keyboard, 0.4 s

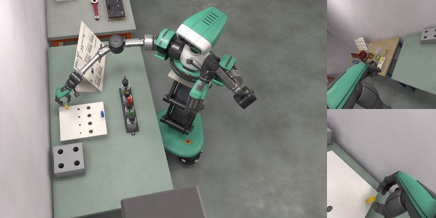R -503 1717 1077, 0 100 1, -94 0 -34, 25, tips 15 27 125, 24 66 126, 6 67 126, -10 40 66, -21 39 60. L 245 1294 846, 0 100 0, 47 0 88, 96, tips 15 12 123, 21 -106 124, 4 -106 125, -13 -107 122, -28 -104 102. Base. Camera 1834, 7 85 52, 100 -8 0

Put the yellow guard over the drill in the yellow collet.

R> a1 f4 x1
